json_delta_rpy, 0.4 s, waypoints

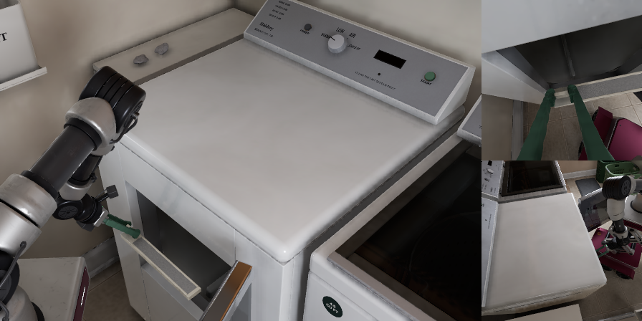R 199 461 694, 44 37 -82, 65 -76 0, 27. Camera 450 -563 1763, 4 77 -63, 100 -6 0

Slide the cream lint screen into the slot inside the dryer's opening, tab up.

{"arm": {"position": {"x": 6.9, "y": 5.1, "z": -150.6}, "rotation": {"roll": 0.1, "pitch": 0.0, "yaw": 0.2}, "grip": 0.00}}
